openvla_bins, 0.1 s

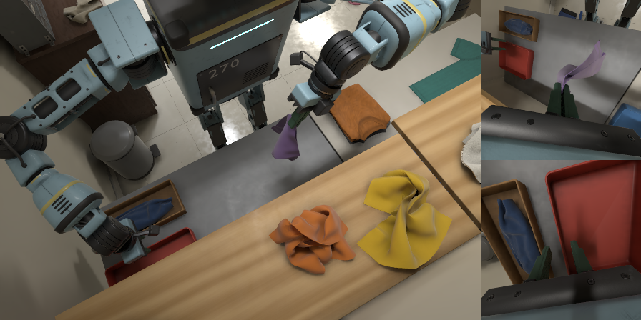R -294 256 898, 10 36 93, 47 80 -36, 36. L 135 -95 742, -33 53 78, 81 -27 52, 3. Base. Camera 1045, -6 -37 -93

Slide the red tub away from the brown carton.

127 130 129 128 128 128 83 128 128 128 123 134 140 9 128 128 128
